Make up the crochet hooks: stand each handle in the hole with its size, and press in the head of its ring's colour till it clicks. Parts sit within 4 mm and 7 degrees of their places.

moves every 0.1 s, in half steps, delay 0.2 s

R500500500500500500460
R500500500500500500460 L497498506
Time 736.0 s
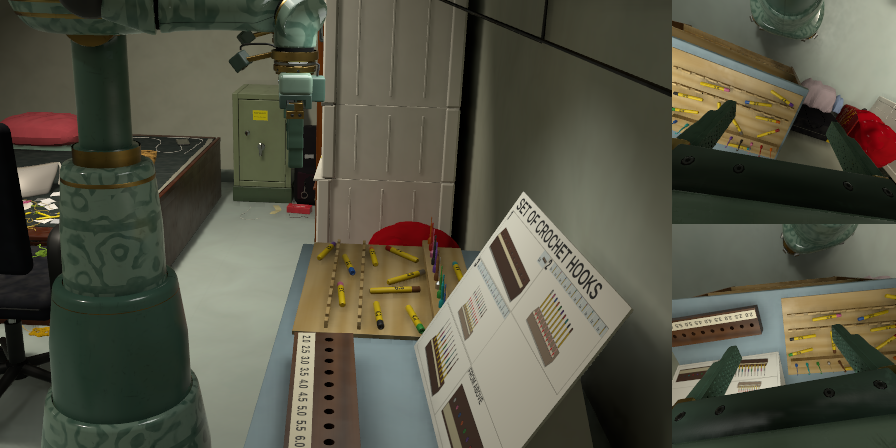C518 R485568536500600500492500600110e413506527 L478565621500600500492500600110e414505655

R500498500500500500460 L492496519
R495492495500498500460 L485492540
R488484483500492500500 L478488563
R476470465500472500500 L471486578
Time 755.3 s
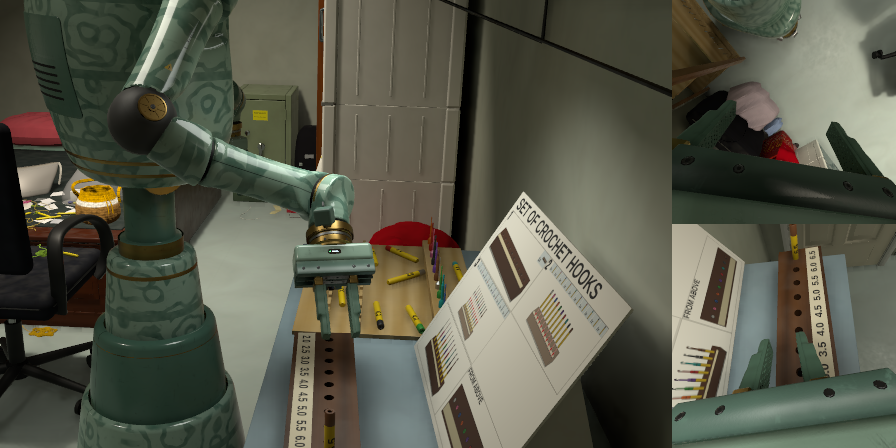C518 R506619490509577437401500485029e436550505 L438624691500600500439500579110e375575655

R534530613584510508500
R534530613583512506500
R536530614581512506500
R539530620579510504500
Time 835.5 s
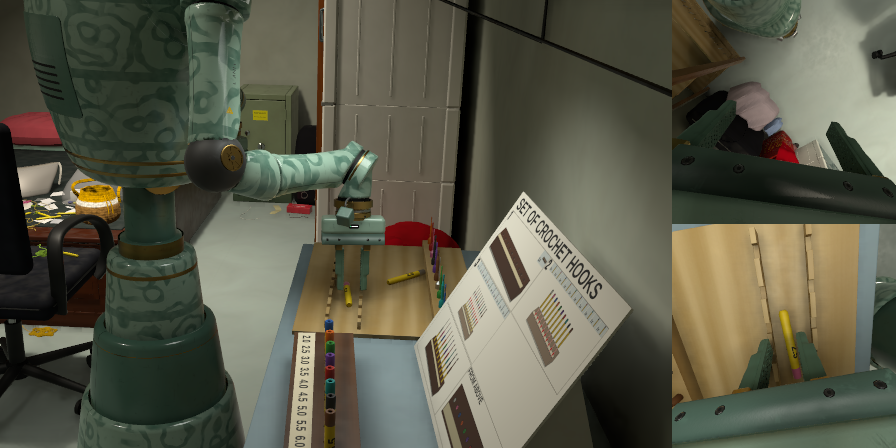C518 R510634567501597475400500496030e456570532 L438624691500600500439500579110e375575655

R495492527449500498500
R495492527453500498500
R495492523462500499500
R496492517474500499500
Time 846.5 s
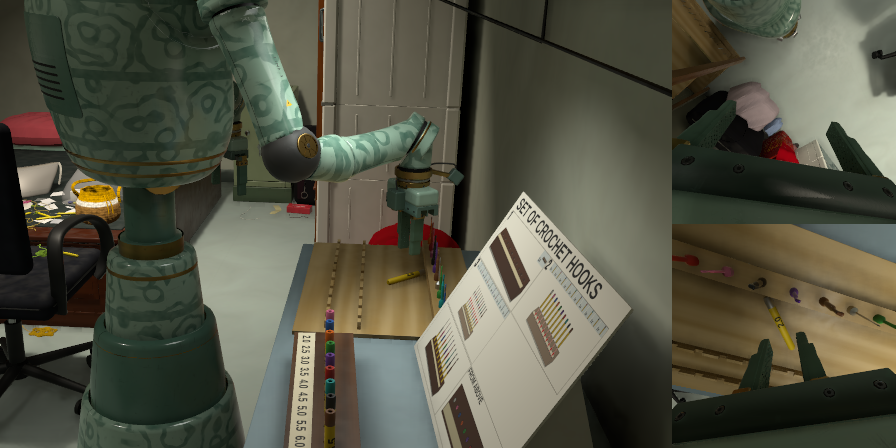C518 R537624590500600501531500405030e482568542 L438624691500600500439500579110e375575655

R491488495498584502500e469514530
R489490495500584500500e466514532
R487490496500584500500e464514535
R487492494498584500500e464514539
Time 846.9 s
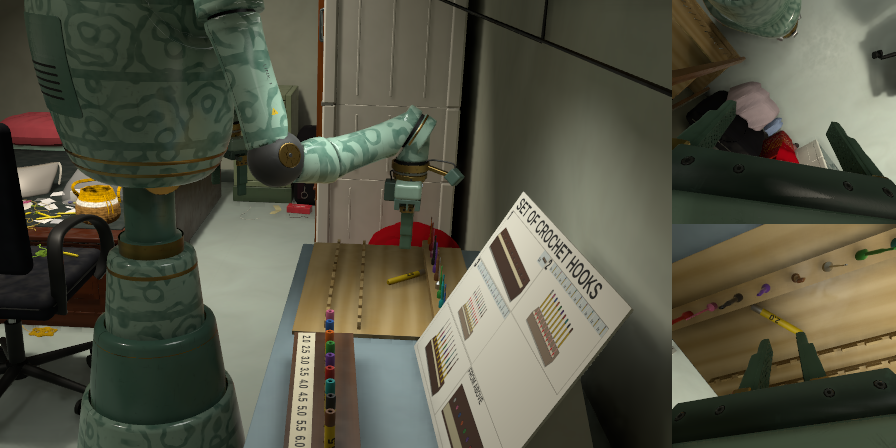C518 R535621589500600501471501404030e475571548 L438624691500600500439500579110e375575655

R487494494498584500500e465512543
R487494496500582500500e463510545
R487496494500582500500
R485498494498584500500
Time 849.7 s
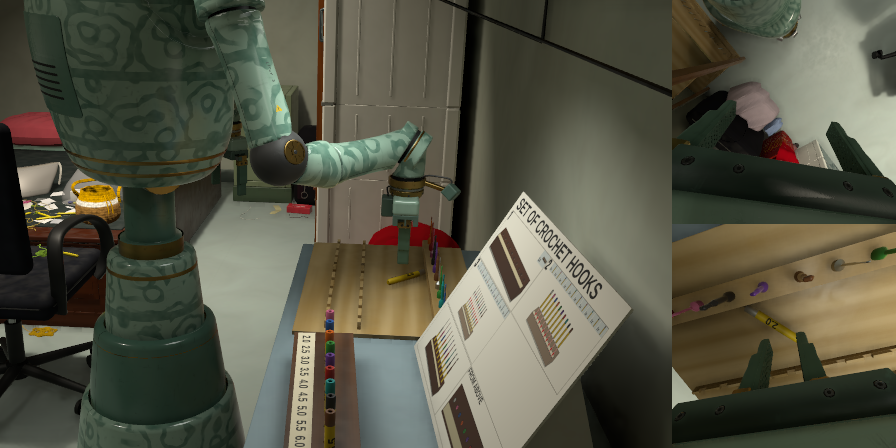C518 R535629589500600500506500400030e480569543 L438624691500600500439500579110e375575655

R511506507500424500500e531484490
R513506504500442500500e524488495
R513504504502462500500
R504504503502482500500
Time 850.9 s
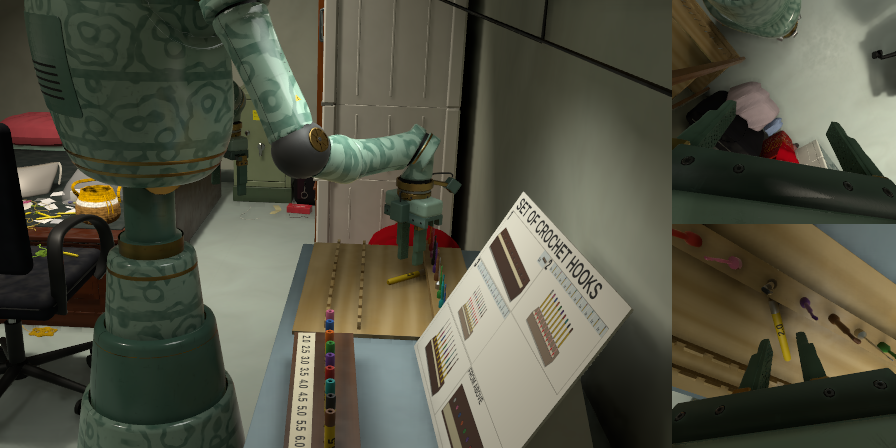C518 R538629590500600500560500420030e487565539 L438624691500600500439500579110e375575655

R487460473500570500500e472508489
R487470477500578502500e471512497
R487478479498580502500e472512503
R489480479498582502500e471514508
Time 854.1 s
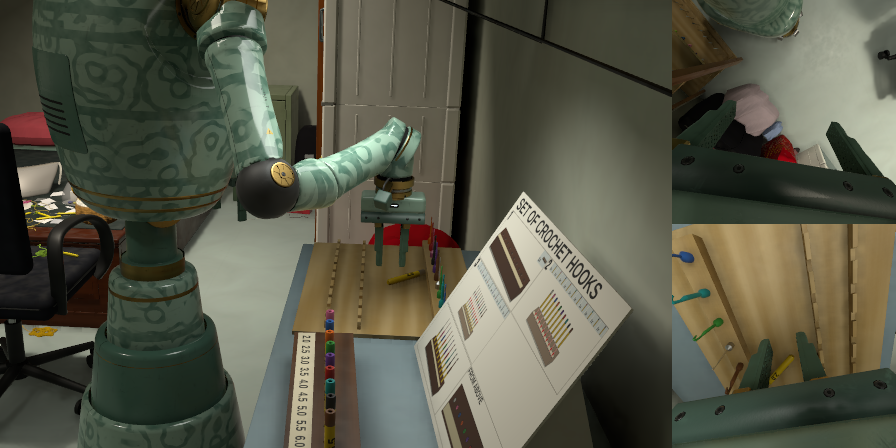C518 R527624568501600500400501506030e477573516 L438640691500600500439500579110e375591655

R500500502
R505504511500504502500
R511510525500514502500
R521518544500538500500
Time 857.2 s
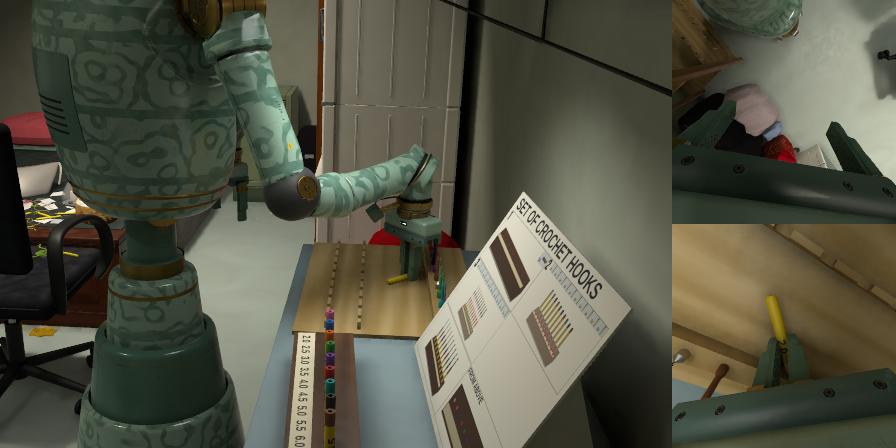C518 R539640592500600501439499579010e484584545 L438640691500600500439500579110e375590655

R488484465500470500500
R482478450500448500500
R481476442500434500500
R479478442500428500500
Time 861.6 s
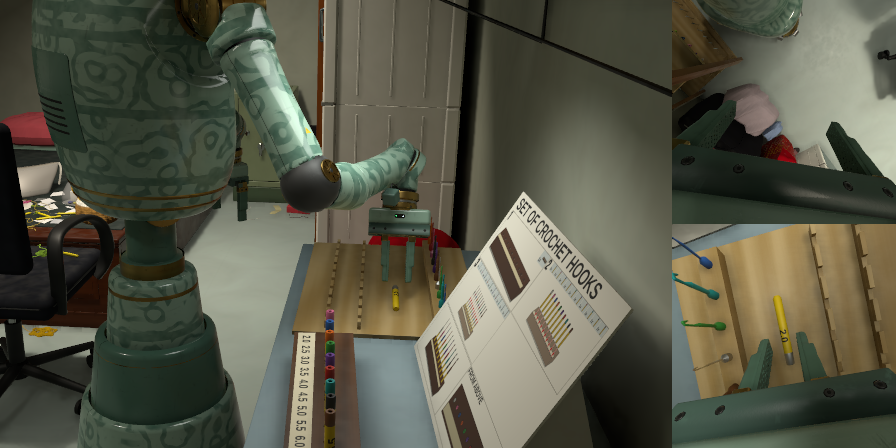C518 R530633569497591458400500506030e491577533 L438640691500600500439500579110e375591655

R498522498
R498530498
R498528498
R500520500
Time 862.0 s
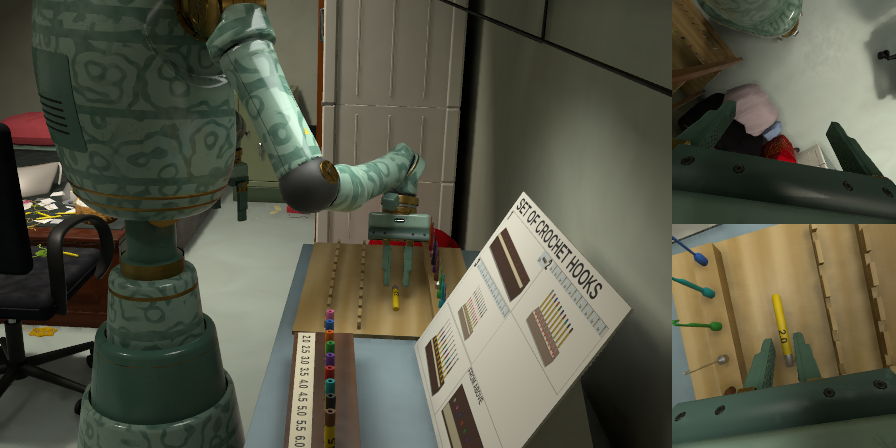C518 R530636569497591458400499506023e490577534 L438640691500600500439500579110e375591655

hold
hold
hold
R500500500500500500477
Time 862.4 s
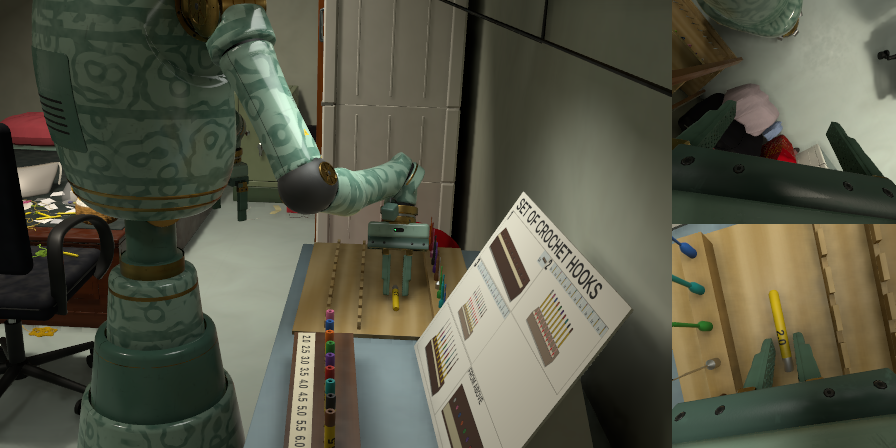C518 R530639569497591458400500506023e490578534 L438640691500600500439500579110e375591655

hold
hold
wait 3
R498488498
R495476493500504500500
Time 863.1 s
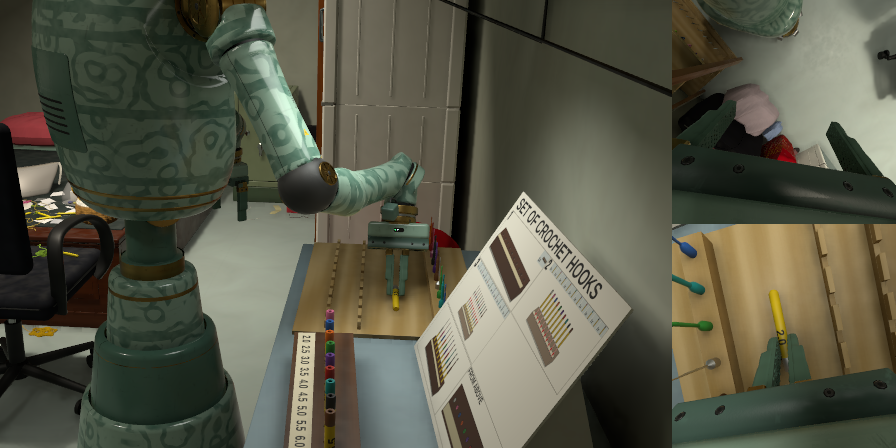C518 R530639569497591458400500506010e490578534 L438640691500600500439500579110e375591655

R491462477500524500500e505486473
R483456464502550500500e513474460
R481462462502570500500e517466456
R484472466502580502500e517464460
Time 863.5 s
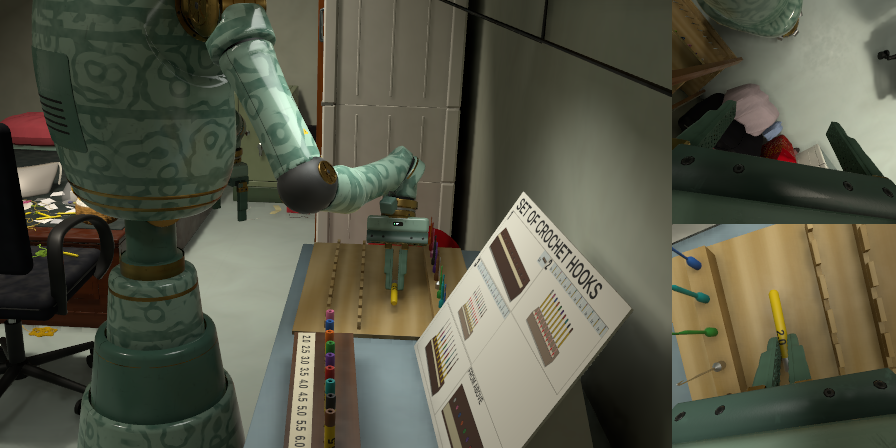C518 R529635567495591458401500512010e490577531 L438640691500600500439500579110e375591655

R486482469500586502500e513466460
R487486473500586500500e503470459
R487488475502584498500e491476457
R489488475503584496500e476478455
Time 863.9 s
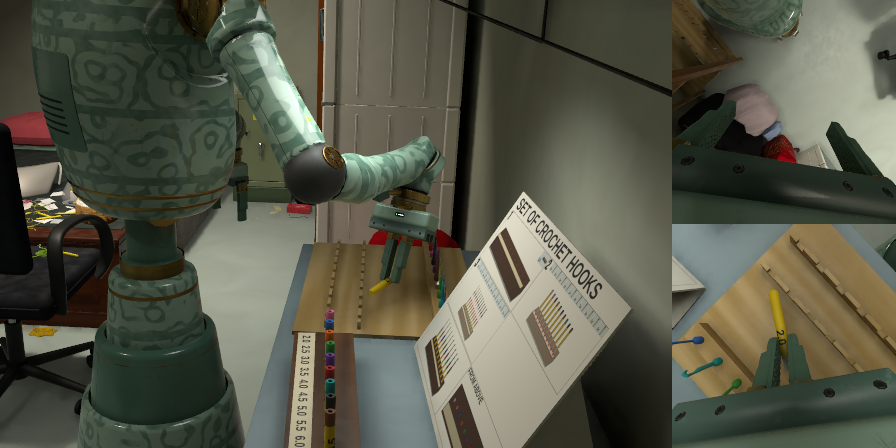C518 R526628559472591470427500568010e493568520 L438640691500600500439500579110e374591655

R487488475503584494500e464482452
R487488473503584490500e448486452
R484488470500582484500e428492452
R481486464497580476500e408496457
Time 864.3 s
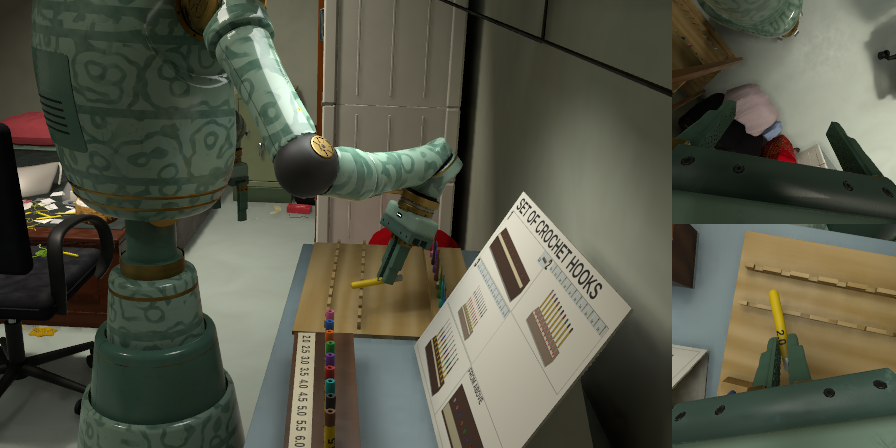C518 R523626554465593493479500598010e486564511 L438640691500600500439500579110e375591655

R479484456493572463500e383504466
R476482449486562451500e361510481
R473480443475550441500e347514501
R470478439464542436500e343512521
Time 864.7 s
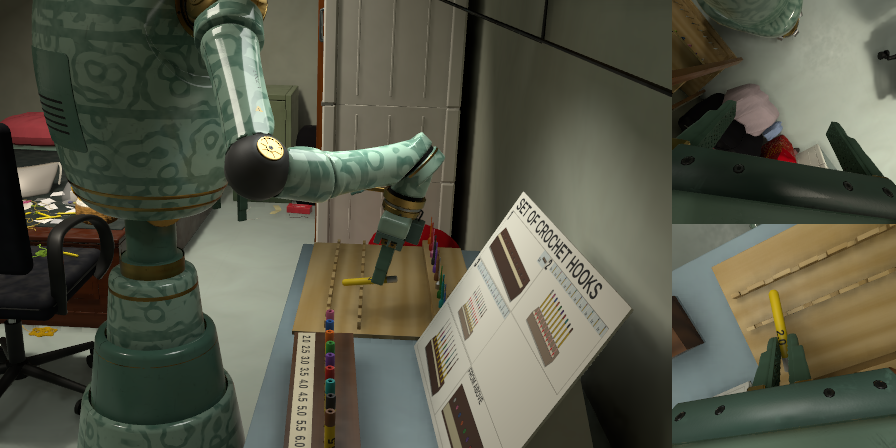C518 R519623546486599505533500594010e463565503 L438640691500600500439500579110e375591655

R470476435458538437500
R470474435454538439500
R470474437449536442500e393496547
R468474437445536444500e416498551
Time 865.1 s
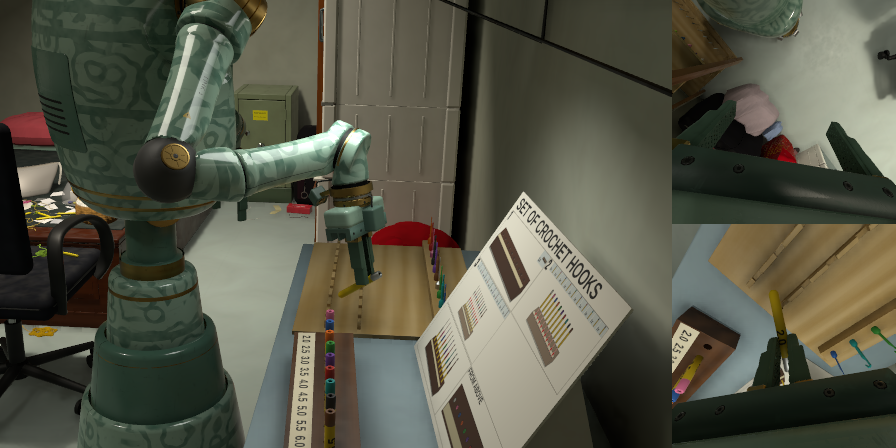C518 R513618533527594479561500579010e433566509 L438640691500600500439500579110e375591655

R468474433441536449500e438504550
R465476430440536453500e455510548
R463484432451526466500e469500528
R466494438467516480500e477490507
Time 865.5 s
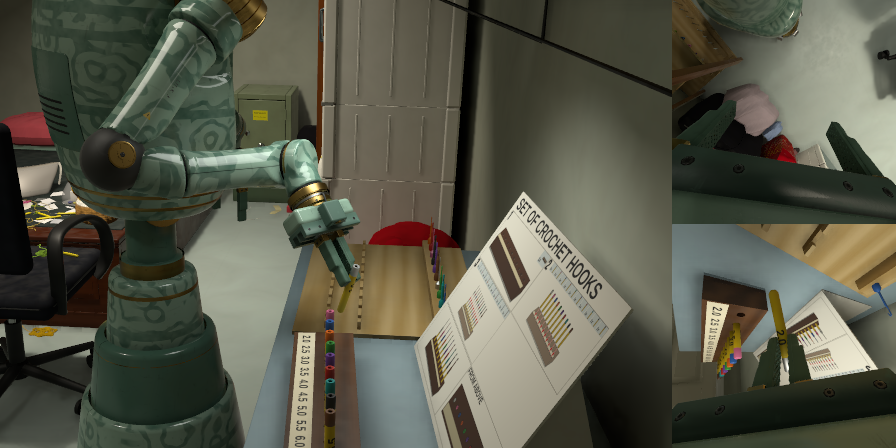C518 R507613519547562437580500560010e418566518 L438640691500600500439500579110e375590655

R477506457485508492500e488490499
R489512479e498496498
R498510496
hold
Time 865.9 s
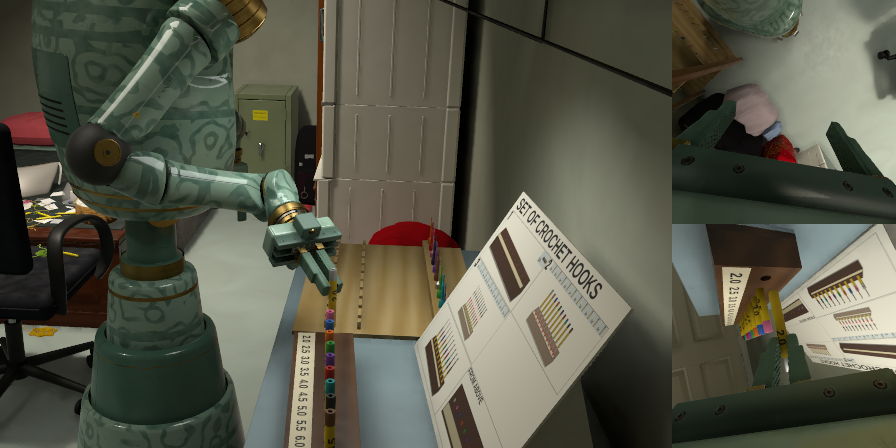C518 R501612507547542422586500551010e415564519 L438640691500600500439500579110e375591655

R500500502500500500500
R500500500
hold
R498506500
R498512502
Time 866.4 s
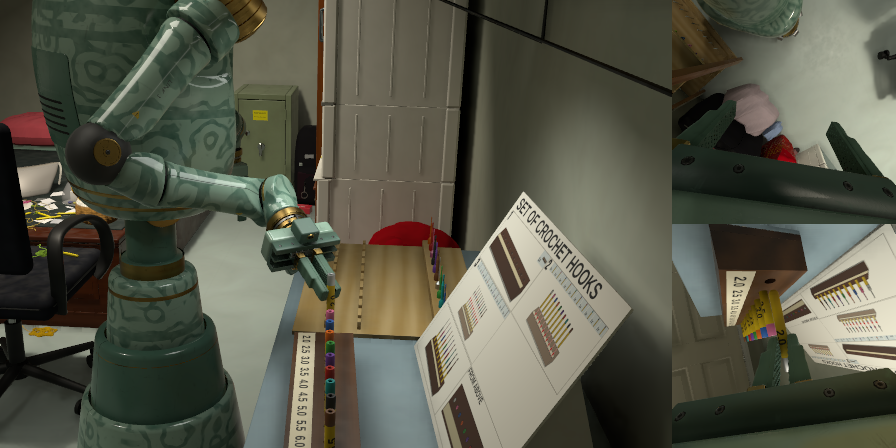C518 R501613507546541422586500551010e415564519 L438640691500600500439500579110e375591655

R498520502498500500500
R500526502
R500534500
R500538500e514510500
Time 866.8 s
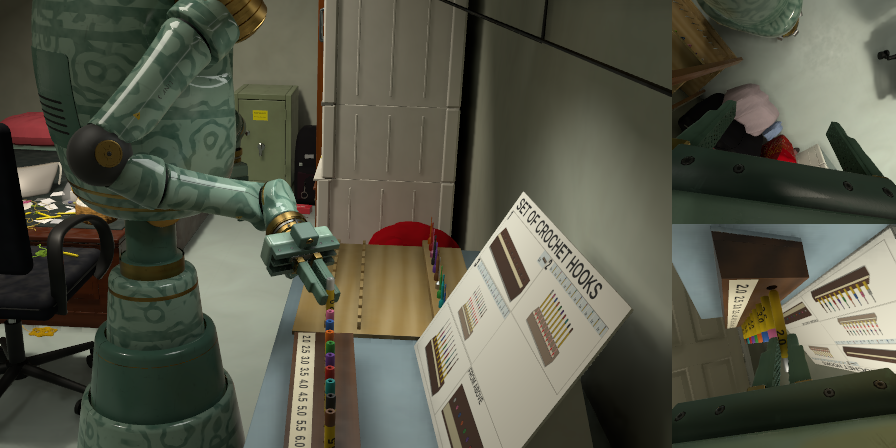C518 R500616508546541421586500551010e416565520 L438640691500600500439500579110e375591655

R500534500
R500524500
R500512500
hold
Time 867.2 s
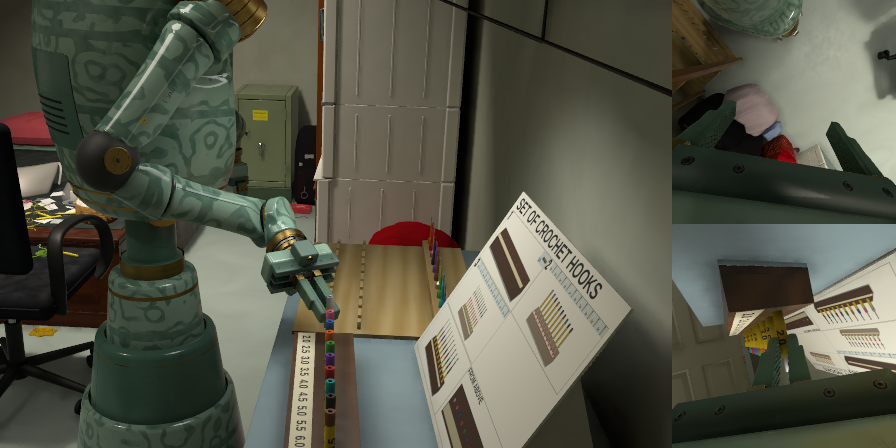C518 R501623508546541421586501551010e418567521 L438640691500600500439500579110e374590655

hold
hold
R498500500502500500514
hold
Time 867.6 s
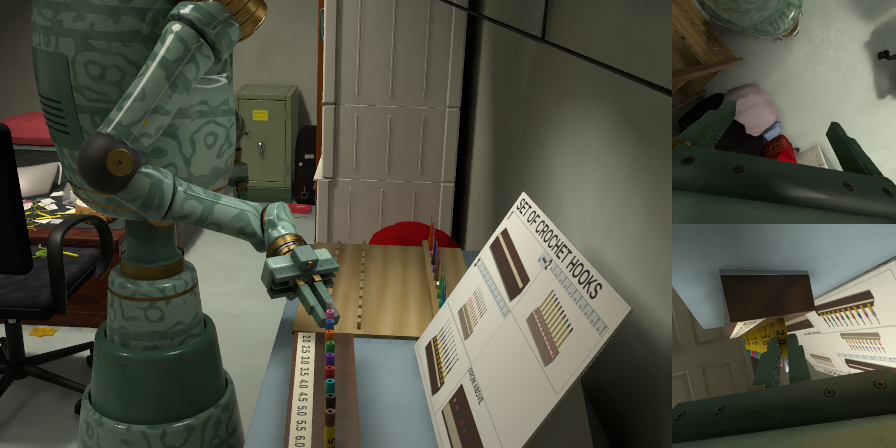C518 R501624508547540421586501551010e418568521 L438640691500600500439500579110e374590655

hold
hold
R501496506
R500490520
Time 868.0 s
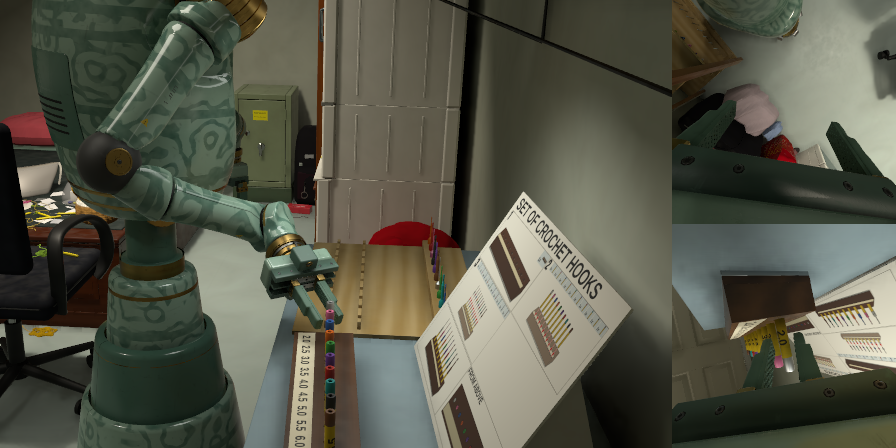C518 R500624508547541422586500551024e418567521 L438640691500600500439500579110e374591655

R512484547504496503500
R534480580513490508500e517526522
R556480598526482519500e534530512
R571482600542470531500e547524492
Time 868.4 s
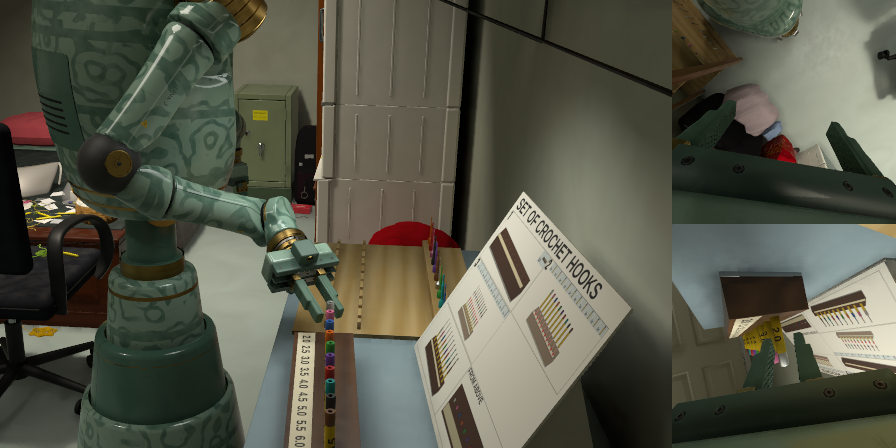C518 R502622514547544423585500553024e419570524 L438640691500600500439500579110e375591655

R574486596551460542506e563522484
R572488594552454550500e580532494
R572488594549454554500e603548520
R572486594545456557500e627560551
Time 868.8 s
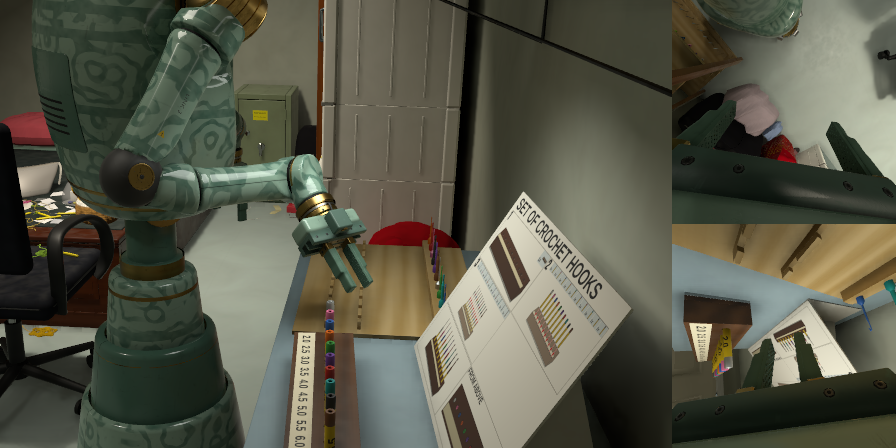C518 R516618535547574452571501570030e431576523 L438640691500600500439500579110e375591655

R567486590537450556500e639552564
R560486581528440551500e640532553
R551488568517432540500e625504521
R541490553507424527500e612470464
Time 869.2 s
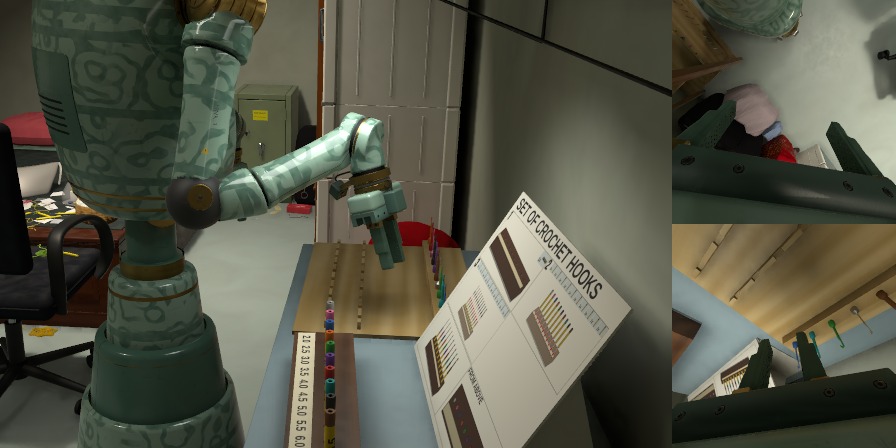C518 R530616553522597489543501590030e458586534 L438640691500600500439500579110e374591655

R529494543502420518500e594456442
R522496534502418514500e570466465
R520498532501416508500e553478489
R520498532500416504500e547476490
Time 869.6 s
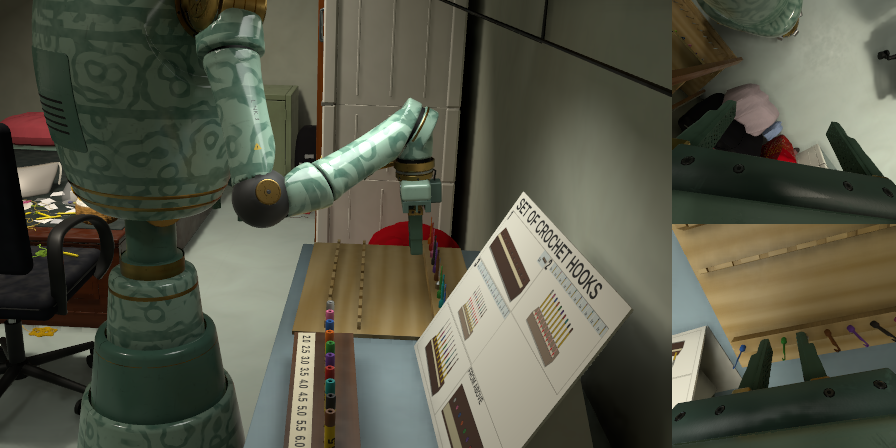C518 R539614564505600500489501599030e479580527 L438640691500600500439500579110e375591655

R520502532498416502500e542482501
R524504531498416502500e537494520
R527518537500418502500e527506537
R531534543500420500500e522512550
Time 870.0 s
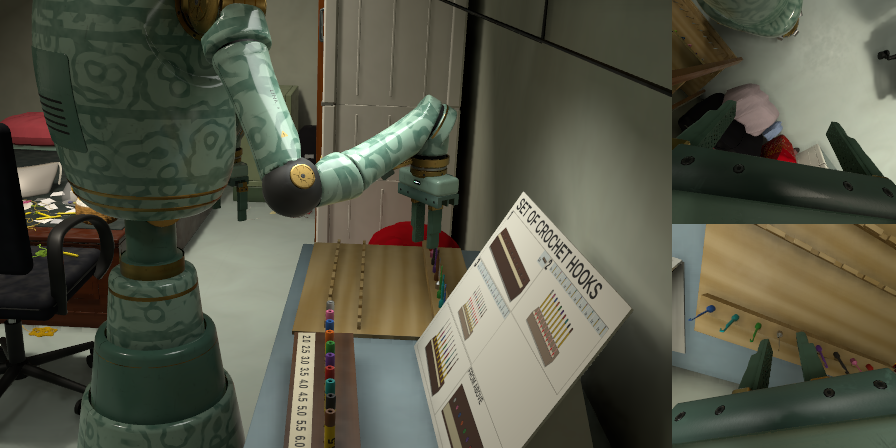C518 R543614570501600500434500575030e488576528 L438640691500600500439500579110e375591655

R529552539500436500500
R520564528500464500500
R510558515500486498500
R503538506
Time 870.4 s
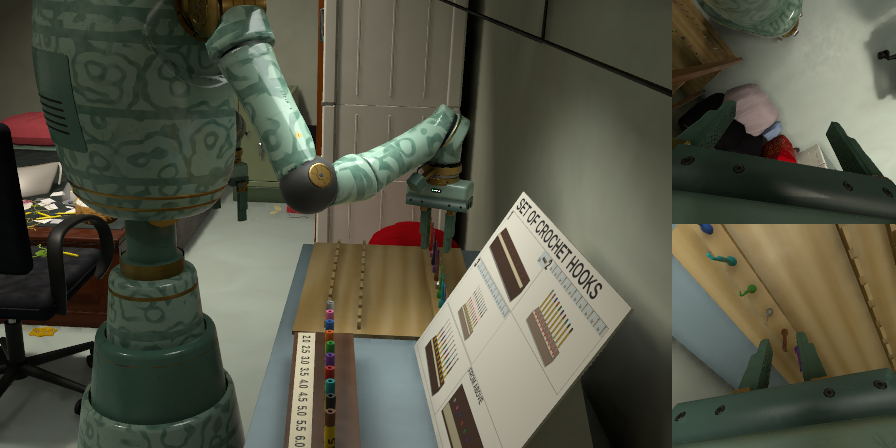C518 R549622578499600500406499534030e491579538 L438640691500600500439500579110e375591655

R500518502
R498508500
hold
hold
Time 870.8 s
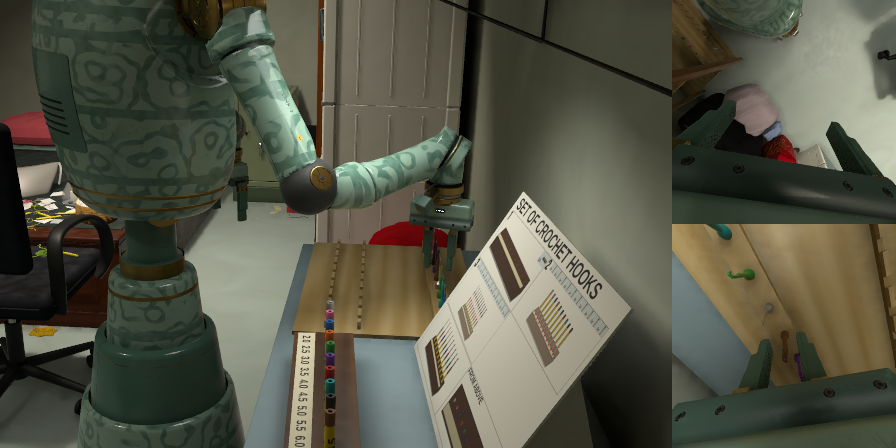C518 R550629579500600500405500531030e490580539 L438640691500600500439500579110e375591655

hold
R500504500
R498510502
R498508502
R500504500500500500470
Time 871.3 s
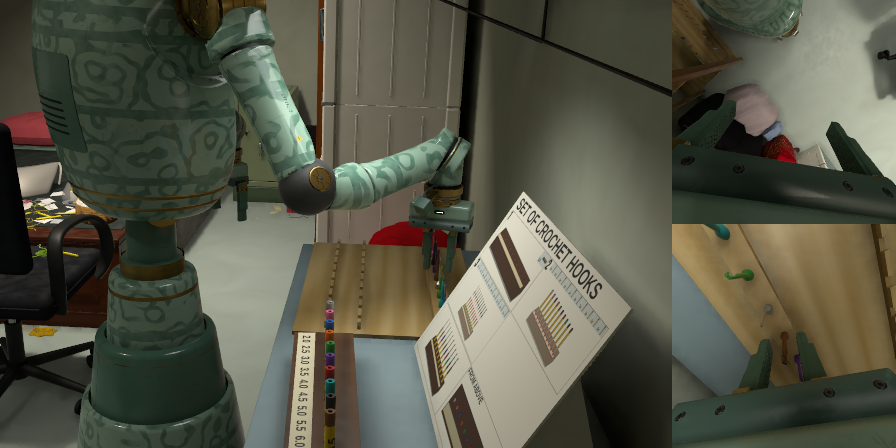C518 R550630579500600500405500532030e490580539 L438640691500600500439500579110e375591655

R500500498
hold
hold
R500496500
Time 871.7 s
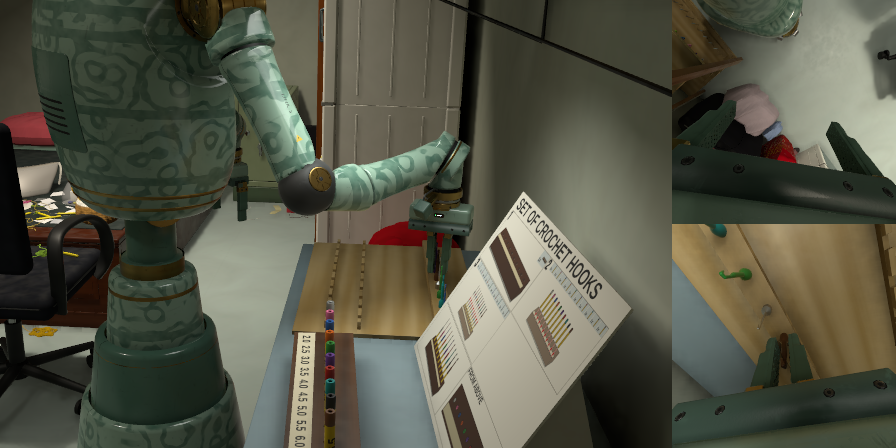C518 R550631579500600500405500531005e490580539 L438640691500600500439500579110e375591655

R500488500
R500472498
R497440492
R493416479e509486475
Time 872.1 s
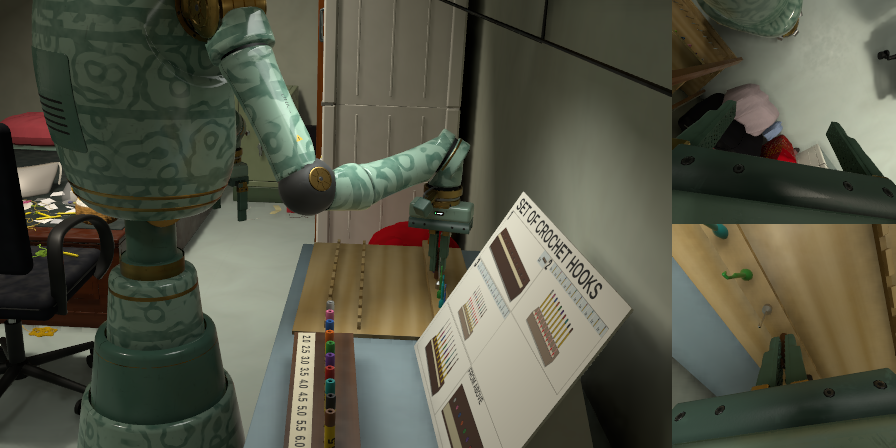C518 R550629579500600500405500532005e490579539 L438640691500600500439500579110e375591655

R478426438e491480443
R465450397e463476414
R456472372500498502500e440476405
R453482365e427478416
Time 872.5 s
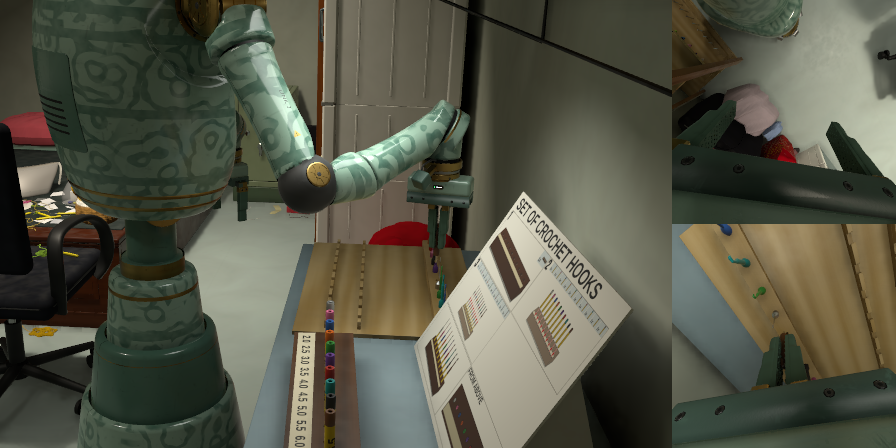C518 R546615568501600500405501532005e488576527 L438640691500600500439500579110e375591655

R453488365e419482431
R455488364498498502500e417484448
R455488364e420486459
R455488362498498500500e424486469
